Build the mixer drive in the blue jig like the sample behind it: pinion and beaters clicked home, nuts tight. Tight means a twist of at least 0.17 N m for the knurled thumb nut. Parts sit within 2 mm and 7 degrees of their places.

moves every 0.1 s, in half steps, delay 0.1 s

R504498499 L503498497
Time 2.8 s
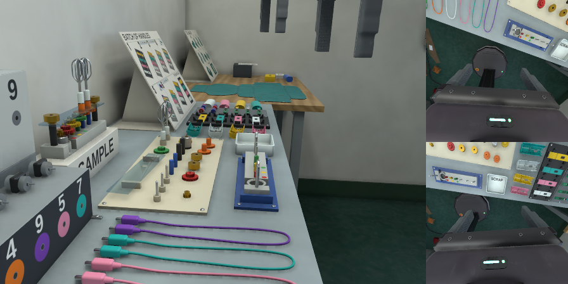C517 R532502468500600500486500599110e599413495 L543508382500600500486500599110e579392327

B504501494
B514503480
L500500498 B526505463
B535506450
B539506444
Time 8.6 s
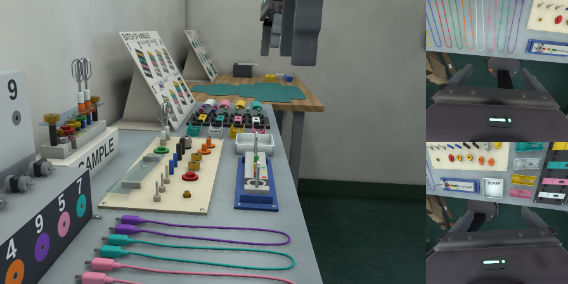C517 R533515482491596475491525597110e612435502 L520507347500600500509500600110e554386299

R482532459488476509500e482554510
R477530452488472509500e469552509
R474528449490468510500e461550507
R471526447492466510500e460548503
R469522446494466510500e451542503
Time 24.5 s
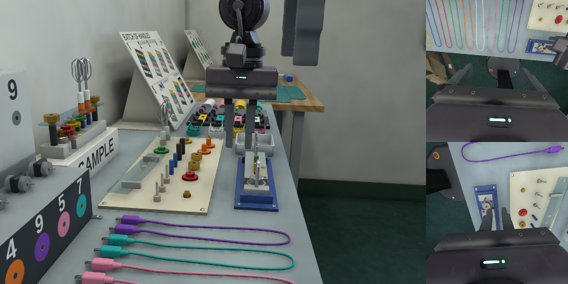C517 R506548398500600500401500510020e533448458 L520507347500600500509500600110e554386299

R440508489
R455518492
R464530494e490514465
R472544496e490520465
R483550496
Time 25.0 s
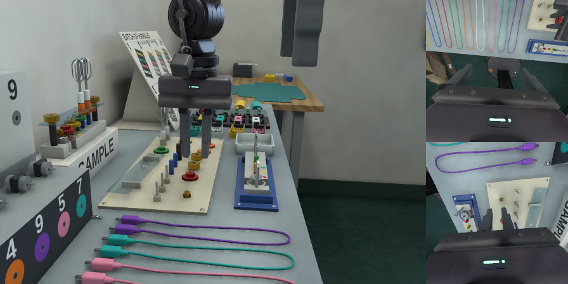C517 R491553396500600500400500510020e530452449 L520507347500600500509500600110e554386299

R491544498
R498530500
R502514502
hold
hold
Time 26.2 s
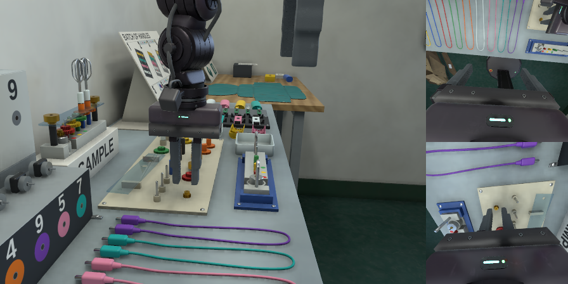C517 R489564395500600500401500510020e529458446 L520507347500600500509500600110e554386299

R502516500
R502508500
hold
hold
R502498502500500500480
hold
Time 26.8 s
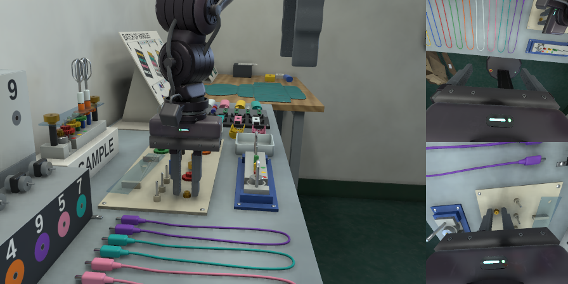C517 R489567395500600500400500510020e529459445 L520507347500600500509500600110e554386299

R502498500
hold
hold
hold
hold
hold
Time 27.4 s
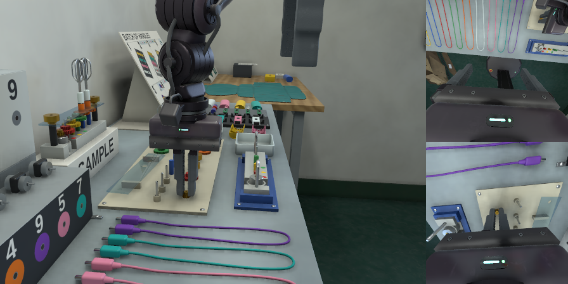C517 R489567395500600500400500510008e529459445 L520507347500600500509500600110e554386299

R504484501
R509470502
R530462507
R558462511
R577456515e514472550
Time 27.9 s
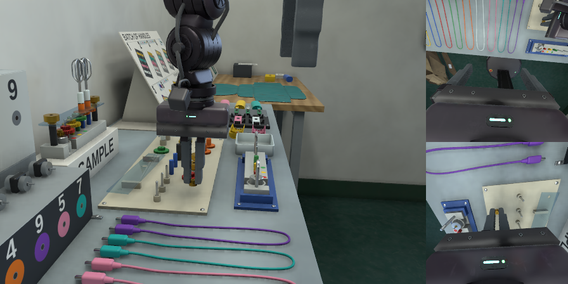C517 R496560396500600500400500510008e531455451 L520507347500600500509500600110e554386299

R588450517e518468553
R588450517e519474549
R579458515e518480541
R560472511
R540484505
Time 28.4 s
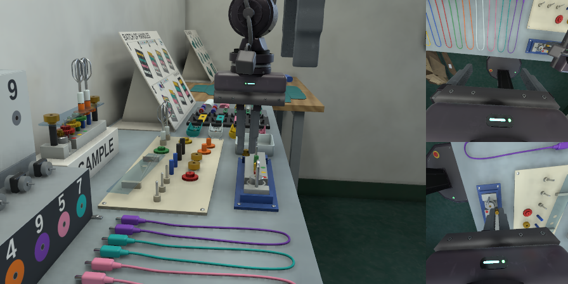C517 R517548401499600500401499510008e536448464 L520507347500600500509500600110e554386299

R521504501
R508518500
R502514500
R502504500
hold
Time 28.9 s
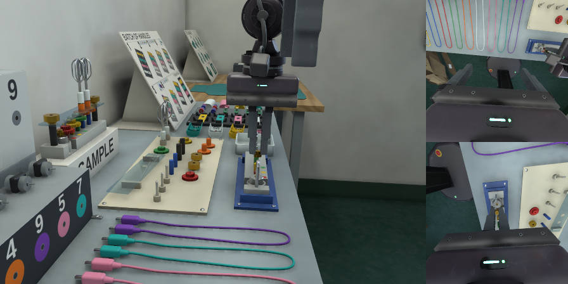C517 R519551401500600500401500510008e536450465 L520507347500600500509500600110e554386299

hold
hold
hold
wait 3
R502514498
R500528498
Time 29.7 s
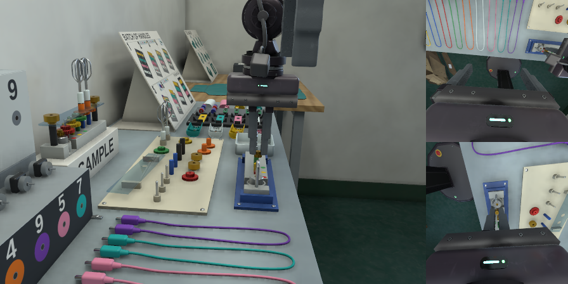C517 R519551401500600500401500510008e536450465 L520507347500600500509500600110e554386299

R502528500
R502522500
R502516500
R502510500
hold
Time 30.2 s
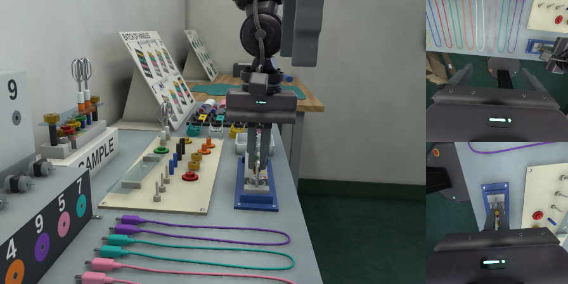C517 R519558400500600500401500510008e536454463 L520507347500600500509500600110e554386299

hold
hold
R502506502
R502512502
R502516502
R502520502
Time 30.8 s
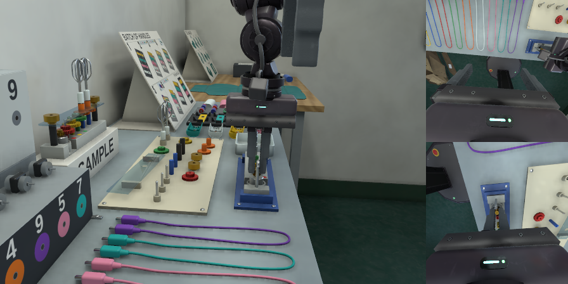C517 R519559400500600500400500510008e536455463 L520507347500600500509500600110e554386299

R502526502
R503530503
hold
R503526503
R503518503
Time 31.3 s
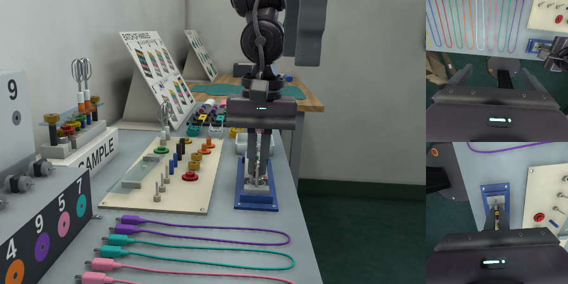C517 R519559400500600500400500510008e536455463 L520507347500600500509500600110e553386299

R503510503
R502504502e497494495
R502500502e497492497
hold
hold
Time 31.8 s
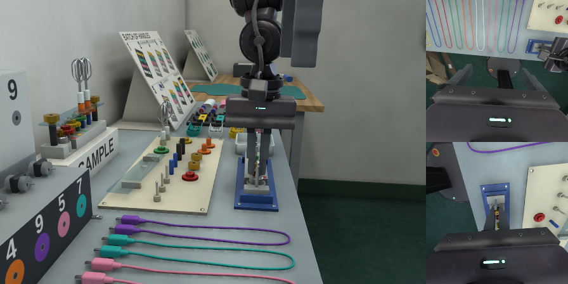C517 R519559400500600500400500510008e535454463 L520507347500600500509500600110e554386299

R502500502500500500510
hold
hold
hold
hold
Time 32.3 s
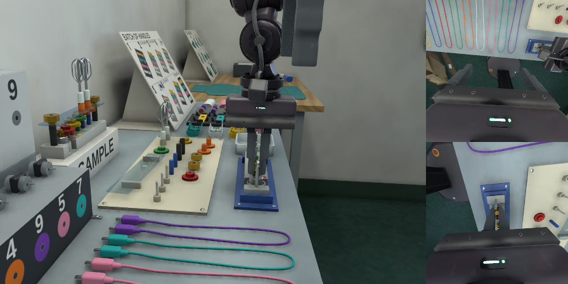C517 R519559401500600500400500510018e535454463 L520507347500600500509500600110e554386299

hold
hold
hold
R502484500
R496470501500500502497
R475472506
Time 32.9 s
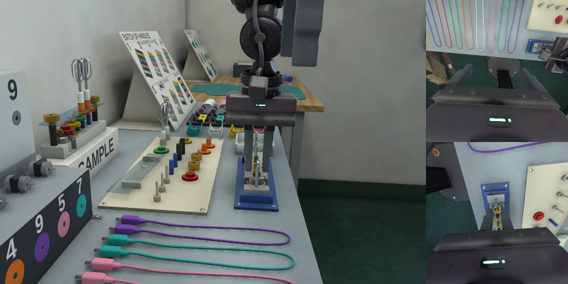C517 R519556401500600500400500510018e536452464 L520507347500600500509500600110e554386299

R451482511
R426488519
R407492523
R399494525e483492471
R403496524500500500500e481494463
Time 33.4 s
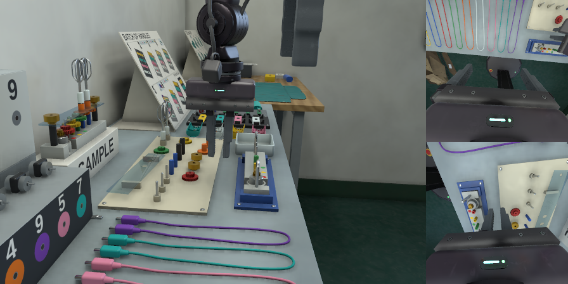C517 R497553406500600500400500510015e534450460 L520507347500600500509500600110e554386299

R413498522
R426502519
R452510513
R475516508
R492510502
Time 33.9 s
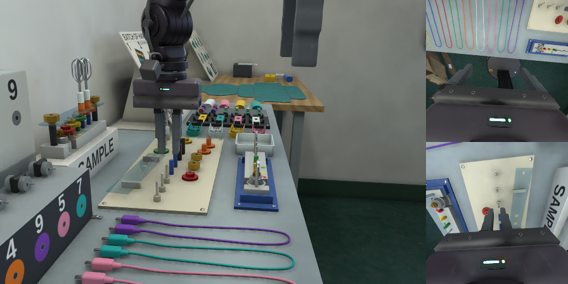C517 R480555410501600500400501510015e531452452 L520507347500600500509500600110e554386299

hold
R502498500
hold
hold
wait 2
R502516500
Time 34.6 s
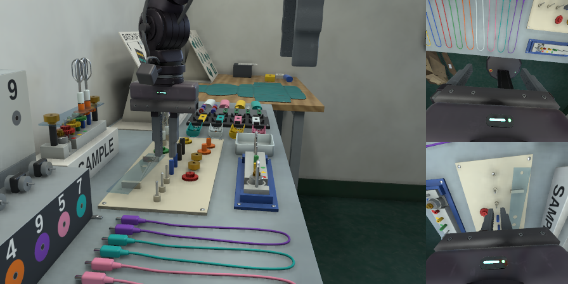C517 R479556410500600500400500510015e531452452 L520507347500600500509500600110e554386299

R502532498
R504532499
R502522500
R504512499
hold
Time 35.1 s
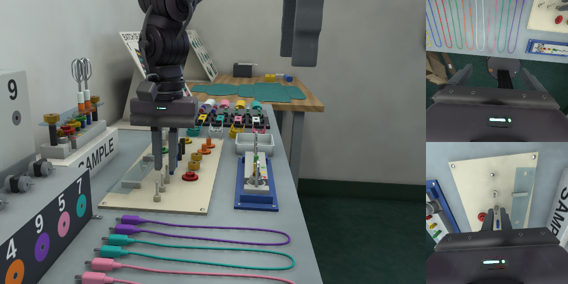C517 R479563410500600500400500510015e530456450 L520507347500600500509500600110e554386299

R502498502
R502498502500500500485
hold
hold
hold
hold
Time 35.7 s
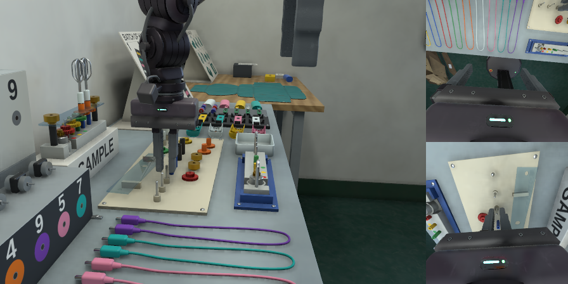C517 R479563410500600500400500510003e530456450 L520507347500600500509500600110e554386299

hold
hold
hold
R502482500
R506466499
R528464498
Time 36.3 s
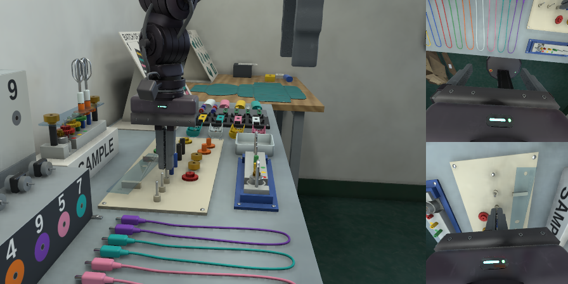C517 R479559410500600500400500510003e531454451 L520507347500600500509500600110e554386299

R554468496e510474533
R579468494
R597470492
R604474488
R604476488
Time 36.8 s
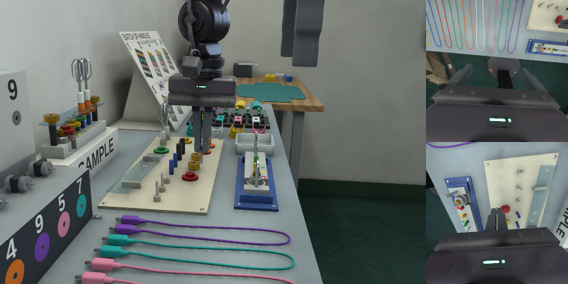C517 R501551408499600500401499510003e536449464 L520507347500600500509500600110e554386299

R594484491e516494527 Le497502503
R580494492e511498520
R556504493e504506507
R534512496e500508502
R516510498
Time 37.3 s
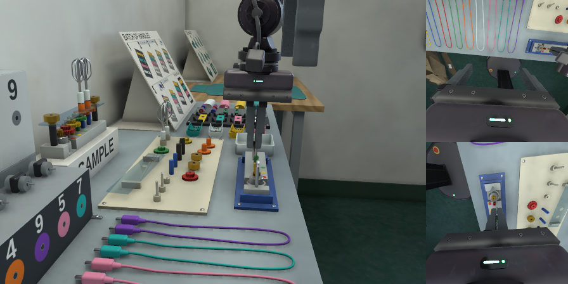C517 R520551406500600500400500510003e539449469 L520507347500600500509500600110e554386299

hold
hold
hold
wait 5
R502510500
R502522500
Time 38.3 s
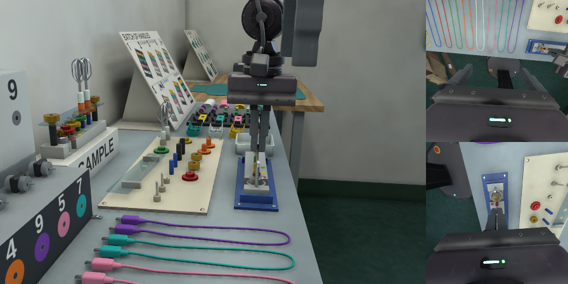C517 R520552406500600500400500510003e539450469 L520507347500600500509500600110e554386299

R502522500
R502514498
R502506500
hold
hold
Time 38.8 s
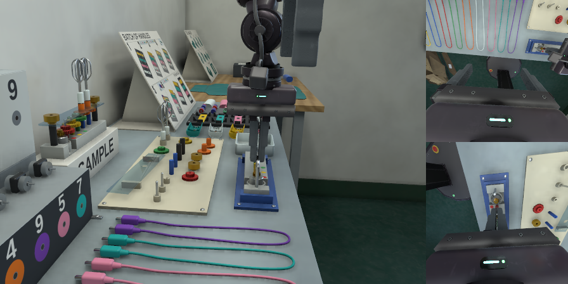C517 R520556406500600500400500510003e538452468 L520507347500600500509500600110e554386299

hold
R502506500
R502512500500500500511
R502510500
hold
hold
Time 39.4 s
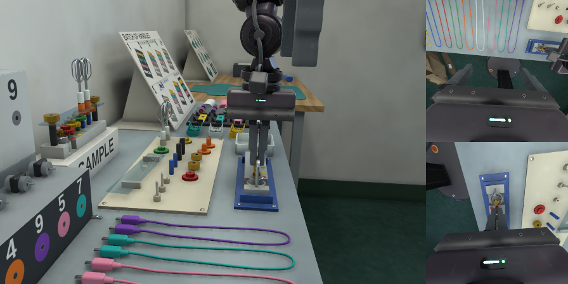C517 R520558406500600500400500510013e538453468 L520507347500600500509500600110e554386299

hold
hold
hold
R502482500
R500466500
R487466499
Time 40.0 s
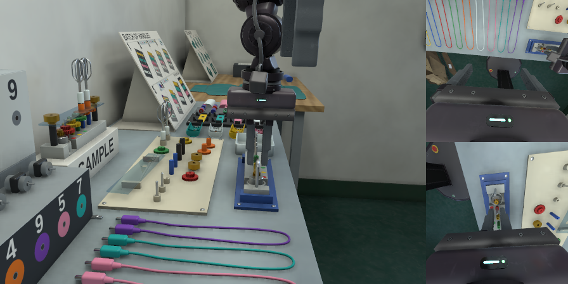C517 R520555406500600500400500510014e539451469 L520507347500600500509500600110e554386299

R470474495
R445486492
R422494491e477492464
R409498488e475496452
R405498487e471502447
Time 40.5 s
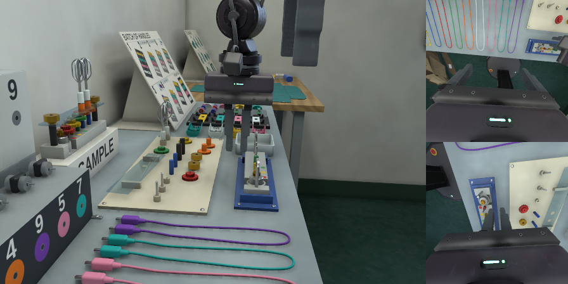C517 R505551404500600500400500510014e534449462 L520507347500600500509500600110e554386299

R409500488e473504443
R415502489e478506439
R428508492
R445516494
R468520495
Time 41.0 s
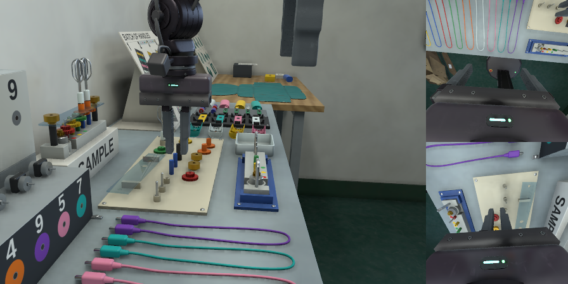C517 R482552401501600500400501510014e529451447 L520507347500600500509500600110e554386299

R485520497
hold
R502502502
hold
hold
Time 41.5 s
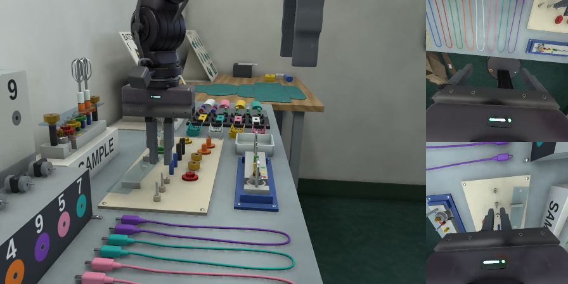C517 R478556400500600500400500510014e529453444 L520507347500600500509500600110e554386299

hold
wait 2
R504516501
R504532501
R504532499
R502522500
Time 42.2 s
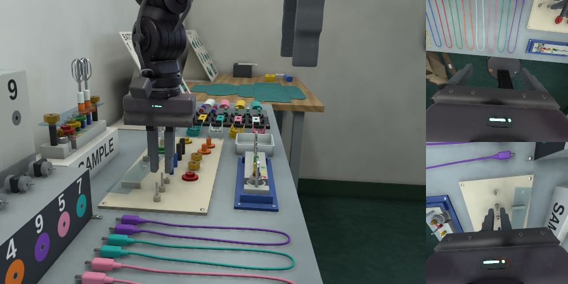C517 R478561400500600500400500510014e529457443 L520507347500600500509500600110e554386299

R502510500
hold
hold
R502498502500500502487
hold
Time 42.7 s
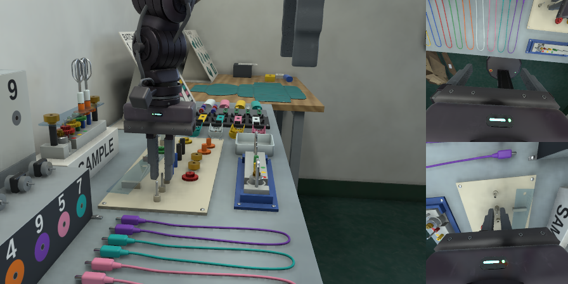C517 R478563400500600500400500510014e529457443 L520507347500600500509500600110e554386299

hold
hold
hold
hold
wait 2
R502484500
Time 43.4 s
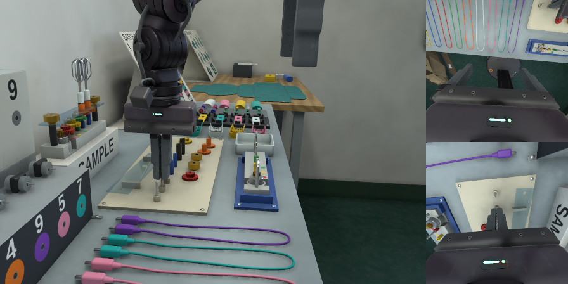C517 R478563400500600500400500510003e529457443 L520507347500600500509500600110e554386299

R506470501
R519466504
R538470512
R561472517e514478552
R579470521e520472561
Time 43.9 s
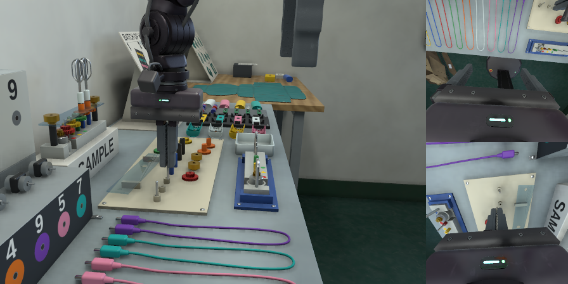C517 R484556402499600500400499510003e531452452 L520507347500600500509500600110e554386299

R588472525500500498500
R590474525
R591478522
R589480523
R579486521
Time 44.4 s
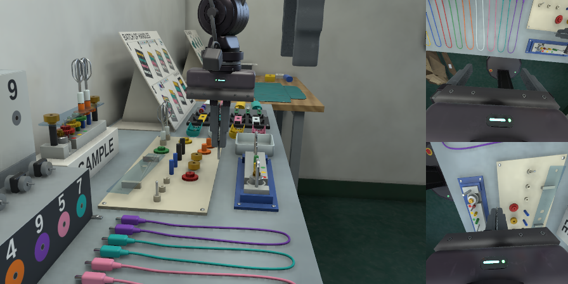C517 R508549408499600500401499510003e539448469 L520507347500600500509500600110e554386299

R565494516
R543506511e512500516
R524512505e503498505
R511508502e500502500
hold
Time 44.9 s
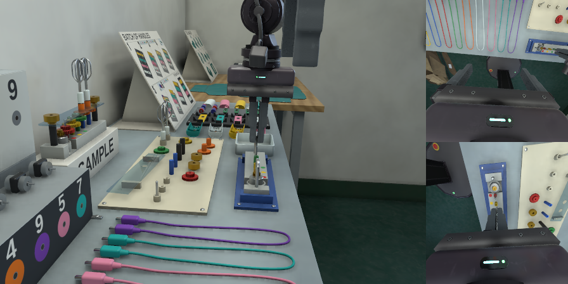C517 R520549412500600500400500510003e542448474 L520507347500600500509500600110e554386299

hold
hold
hold
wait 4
R502510500
R502522500
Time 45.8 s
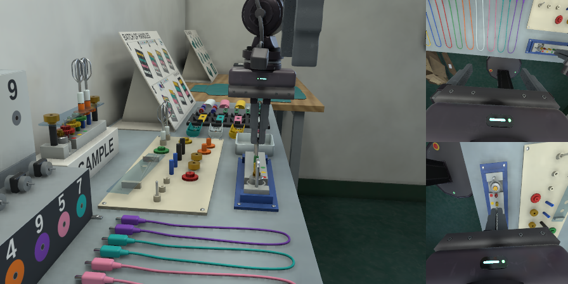C517 R520550412500600500400500510003e542448474 L520507347500600500509500600110e554386299

R502522500
R502514500
R502506500
hold
hold
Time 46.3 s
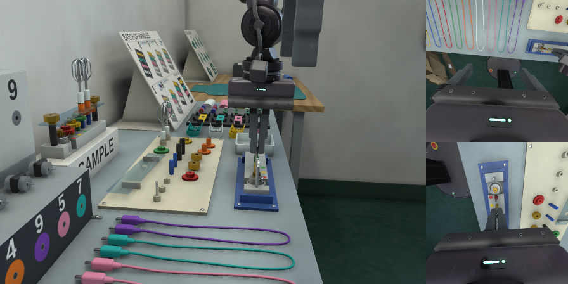C517 R520554412500600500400500510003e542450474 L520507347500600500509500600110e554386299

R502506500
R502514500
R502516500
R502512500500500500511
hold
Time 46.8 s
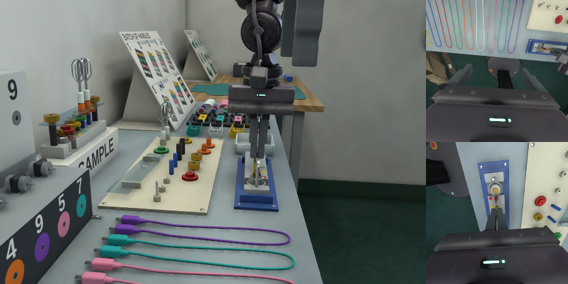C517 R521557412500600500400500510003e542452473 L520507347500600500509500600110e554386299

hold
hold
hold
hold
hold
